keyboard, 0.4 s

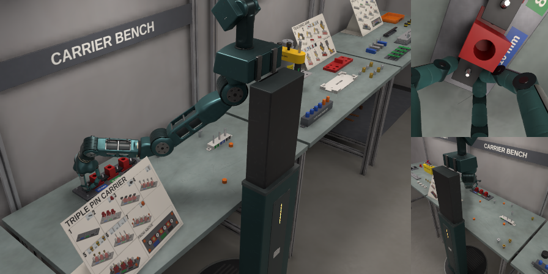R -494 1136 1484, 0 100 3, 74 2 -67, 21, tips 0 -39 153, 8 4 150, -7 4 152. Base. Camera 1174, -1 52 85, 100 1 0

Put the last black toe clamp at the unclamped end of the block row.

> f2 x15 thumb 0 -1 1
